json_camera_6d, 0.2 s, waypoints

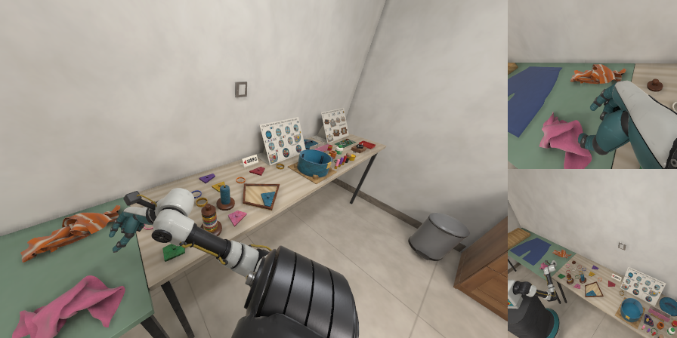R -397 202 484, -59 80 -11, -68 -42 60, 28, tips 15 17 125, 15 77 126, 7 44 74, -10 40 66, -22 39 59. Base. Head -68 31. Camera 646, 5 -84 -54
{"arm": {"position": [-0.397, 0.202, 0.484], "rotation": [-0.433, -0.431, -0.791, -0.683, -0.416, 0.601], "gripper": 0.028, "thumb": [0.015, 0.017, 0.125], "index": [0.015, 0.077, 0.126], "middle": [0.007, 0.044, 0.074], "ring": [-0.010, 0.040, 0.066], "little": [-0.022, 0.039, 0.059]}, "base": [0.000, 0.000, 0.000], "head": [-1.186, 0.548]}

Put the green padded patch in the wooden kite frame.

{"arm": {"position": [-0.384, 0.207, 0.497], "rotation": [-0.455, -0.469, -0.757, -0.616, -0.447, 0.648], "gripper": 0.028, "thumb": [0.015, 0.017, 0.125], "index": [0.015, 0.077, 0.126], "middle": [0.007, 0.044, 0.074], "ring": [-0.010, 0.040, 0.066], "little": [-0.021, 0.039, 0.058]}, "base": [0.000, 0.000, 0.000], "head": [-1.186, 0.548]}
